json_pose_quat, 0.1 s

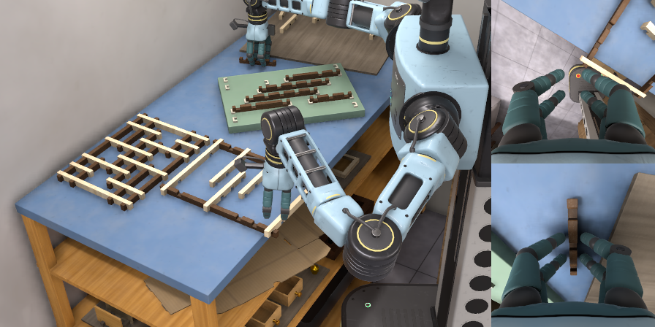R 472 -632 816, 0 0 -100, -23 -97 0, 20, tips 19 -18 131, 19 18 131, -19 18 131, -19 -18 131. L 383 212 922, 9 -6 -99, -1 -100 6, 23, tips 19 20 131, 19 -20 131, -19 -20 131, -19 20 131. Base. Camera 307 1368 1911, 9 -79 -60, -100 -7 -6
{"right": {"position": [0.472, -0.632, 0.816], "rotation": [0.000, -0.994, 0.113, -0.001], "gripper": 0.020, "thumb": [0.019, -0.018, 0.131], "index": [0.019, 0.018, 0.131], "middle": [-0.019, 0.018, 0.131], "ring": [-0.019, -0.018, 0.131]}, "left": {"position": [0.383, 0.212, 0.922], "rotation": [0.028, 0.999, -0.004, 0.044], "gripper": 0.023, "thumb": [0.019, 0.020, 0.131], "index": [0.019, -0.020, 0.131], "middle": [-0.019, -0.020, 0.131], "ring": [-0.019, 0.020, 0.131]}, "base": [0.000, 0.000, 0.000]}

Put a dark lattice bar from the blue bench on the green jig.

{"right": {"gripper": 0.019, "thumb": [0.019, -0.016, 0.131], "index": [0.019, 0.016, 0.131], "middle": [-0.019, 0.015, 0.131], "ring": [-0.019, -0.016, 0.131]}, "left": {"thumb": [0.019, 0.019, 0.131]}}
